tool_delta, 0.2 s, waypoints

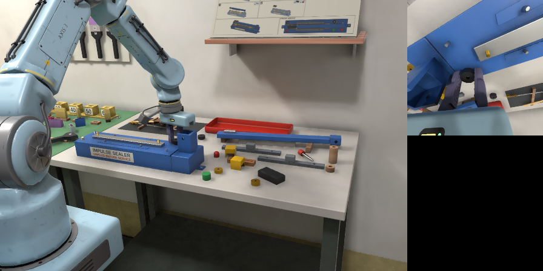R -113 387 1011, 0 100 0, -80 0 60, 24. Base. Camera 454, -2 35 94, 100 5 0

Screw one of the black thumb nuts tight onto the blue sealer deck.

R494499500499501556490 B500500500
